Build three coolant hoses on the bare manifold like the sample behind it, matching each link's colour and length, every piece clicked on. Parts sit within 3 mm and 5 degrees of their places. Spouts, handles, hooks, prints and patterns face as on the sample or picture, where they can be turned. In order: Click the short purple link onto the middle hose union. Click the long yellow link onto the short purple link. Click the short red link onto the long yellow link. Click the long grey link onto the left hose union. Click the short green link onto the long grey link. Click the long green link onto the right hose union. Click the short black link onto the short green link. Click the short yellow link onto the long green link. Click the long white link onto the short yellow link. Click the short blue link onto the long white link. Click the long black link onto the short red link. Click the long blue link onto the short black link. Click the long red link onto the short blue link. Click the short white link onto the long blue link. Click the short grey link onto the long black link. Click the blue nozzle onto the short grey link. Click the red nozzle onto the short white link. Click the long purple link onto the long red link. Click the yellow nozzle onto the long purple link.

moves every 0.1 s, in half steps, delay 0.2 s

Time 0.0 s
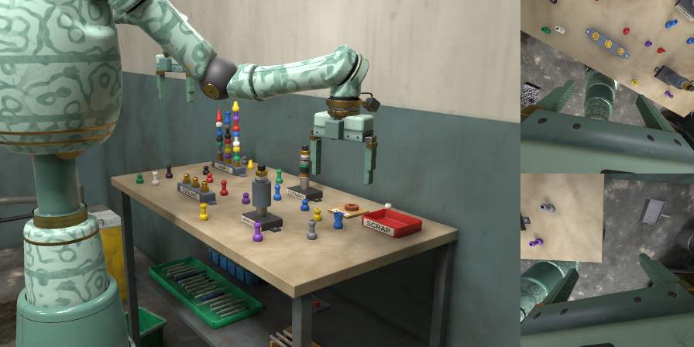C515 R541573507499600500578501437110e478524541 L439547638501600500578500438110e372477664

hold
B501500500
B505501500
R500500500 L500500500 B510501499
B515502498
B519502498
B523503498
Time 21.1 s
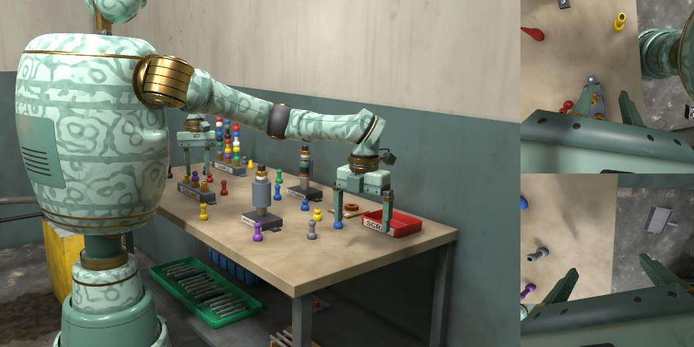C515 R557607530499600500577501436110e513556587 L454603629504598481403500478044e400547692

L524516399485488495500
L523516403487488494500
L518514418488490495500
L514510438491492495500
L507506467493496496500
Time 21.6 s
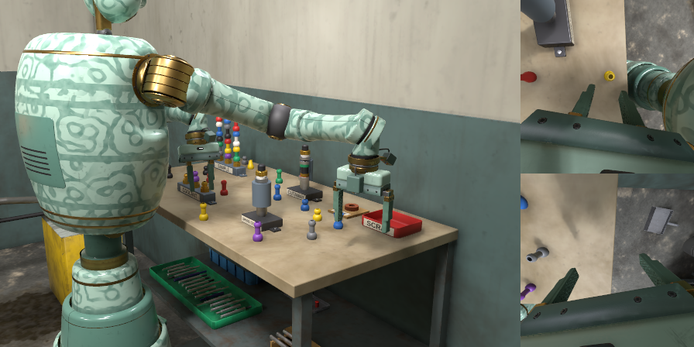C515 R557607530499600500577501436110e513555587 L460607603510595471405500468044e410556678

L502502489497498497500
hold
hold
hold
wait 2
L499500502
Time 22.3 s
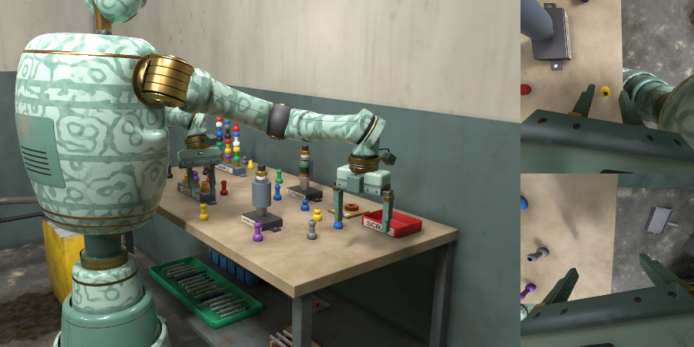C515 R557607530499600500577501436110e513555587 L461609597512594468406500465044e412560673

hold
L500500500
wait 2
L500520500
L500540500
L498550499
L498546499
L498534499
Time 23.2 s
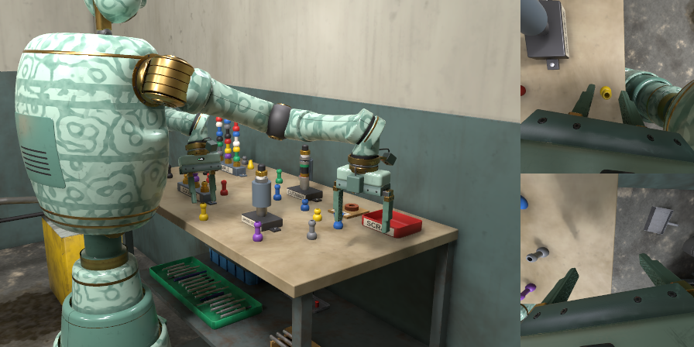C515 R557607530499600500577501436110e513555587 L461614597512594468406500465044e411562673

L499520502
L499510502
hold
hold
hold
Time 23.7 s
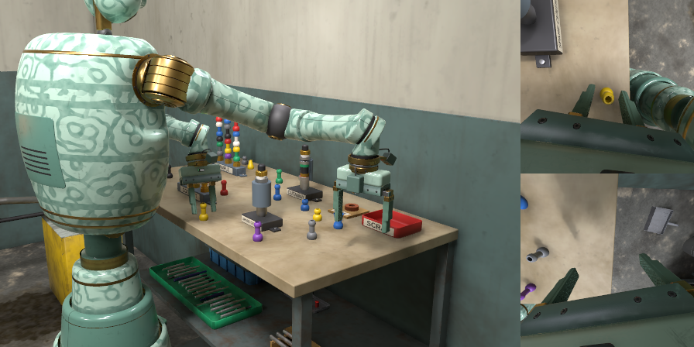C515 R557607530499600500577501436110e513555587 L461621598512594468406500465044e409567671

hold
L498498499500500500460
L498498499500500500460
L500500500500500500465
L500500500
L500496500500498500500
L500480503500492500500
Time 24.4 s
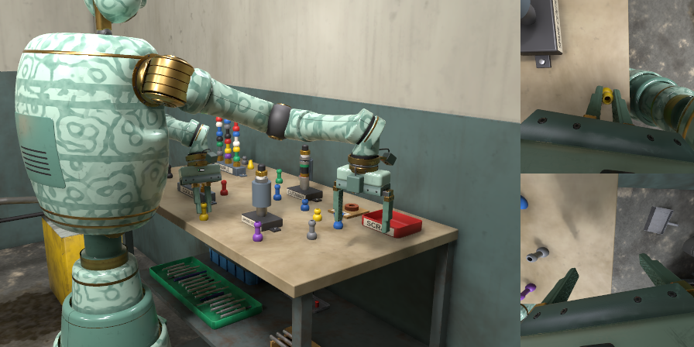C515 R557607530499600500577501436110e513555587 L461621597512594468406500465018e409567671

L502458510500484500500
L505442531500472500500e499472528
L511436552500464500500
L514444573500460500500
L515452587500460500500
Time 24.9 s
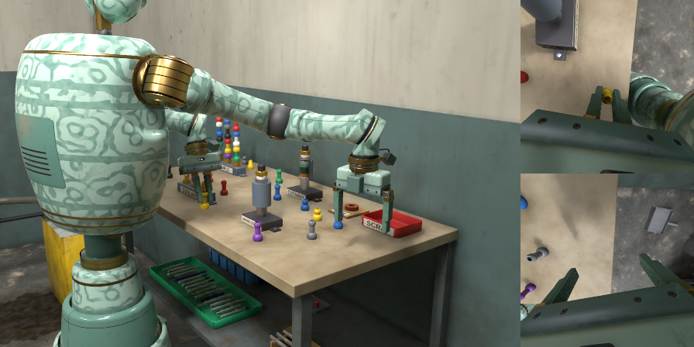C515 R557607530499600500577501436110e513555587 L462612602517594470413500451018e409563674

L511460594500460500500
L504464596499462502500
L493466597502460501500
L480466594502460501500
L465468589500460500500
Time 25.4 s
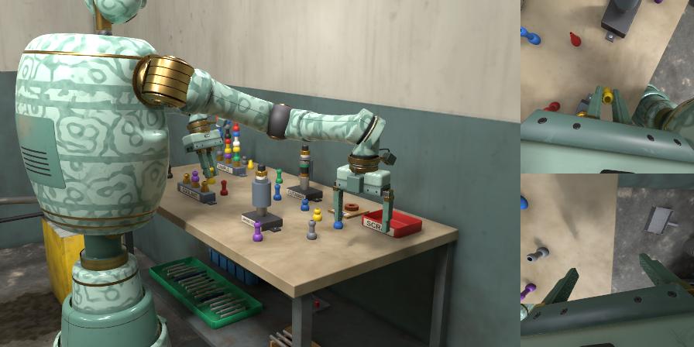C515 R557607530499600500577501436110e513556587 L465600625526594477436500424018e402553688

L455470586500460500500e428474546
L448474585502460501500e425476541
L446482578502462501500
L458502558500466500500
L472520539499472502500
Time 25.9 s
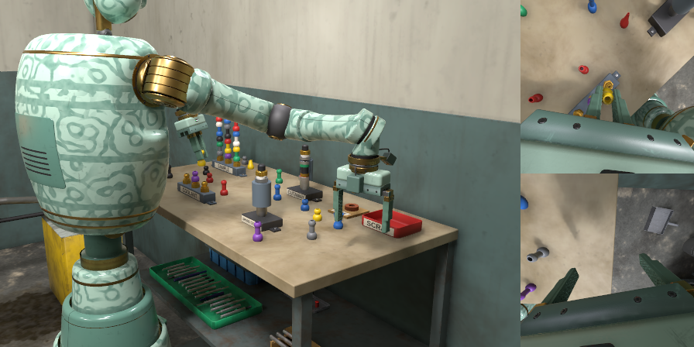C515 R557607530499600500577501436110e513555587 L455592648533594489467500406018e384546701

L486520519500482503500
L495508506
hold
hold
L498510499
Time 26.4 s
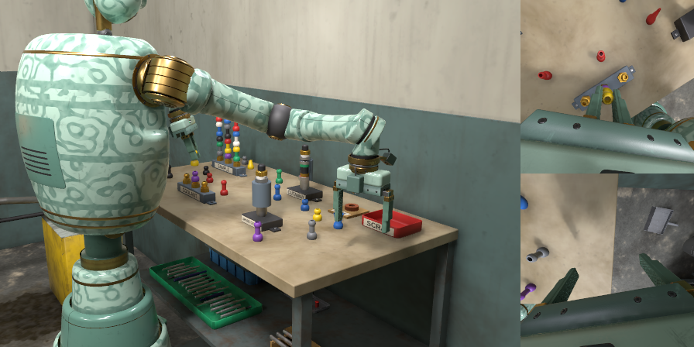C515 R557607530499600500577501436110e513556587 L450595655533594494484500401018e375545704

L498522499
L500528500
L500528500
L498524499
L498520499
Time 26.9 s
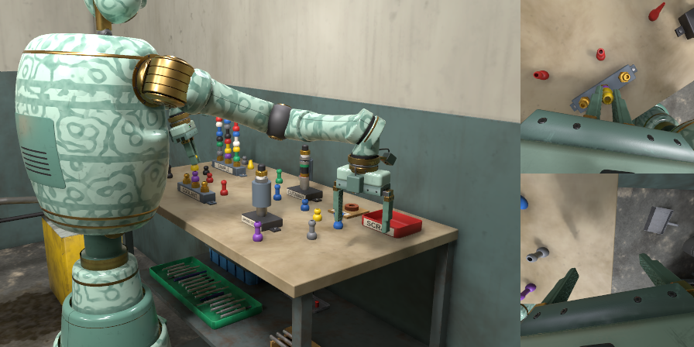C515 R557607530499600500577501436110e513556587 L450599655533594494484500401018e375548703

L498512499
hold
hold
L499512502
L499520502500500503500
L499522502
